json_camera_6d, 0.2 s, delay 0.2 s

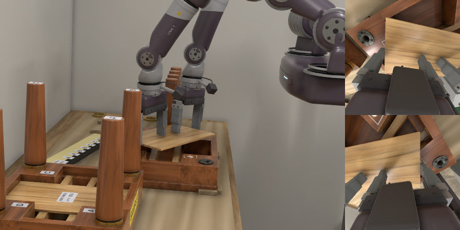R 41 37 1738, -11 98 15, 60 -5 80, 94. L -64 57 1606, -1 96 29, 61 -22 76, 94. Base. Camera 1391, 6 -97 -22
{"right": {"position": [0.041, 0.037, 1.738], "rotation": [-0.790, -0.175, 0.587, 0.603, -0.054, 0.796], "gripper": 0.094}, "left": {"position": [-0.064, 0.057, 1.606], "rotation": [-0.793, -0.184, 0.581, 0.609, -0.219, 0.762], "gripper": 0.094}, "base": [0.000, 0.000, 0.000]}

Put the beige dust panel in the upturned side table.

{"right": {"position": [0.034, 0.043, 1.743], "rotation": [-0.779, -0.187, 0.599, 0.615, -0.038, 0.788], "gripper": 0.094}, "left": {"position": [-0.066, 0.065, 1.620], "rotation": [-0.784, -0.190, 0.590, 0.620, -0.232, 0.749], "gripper": 0.093}, "base": [0.000, 0.000, 0.000]}
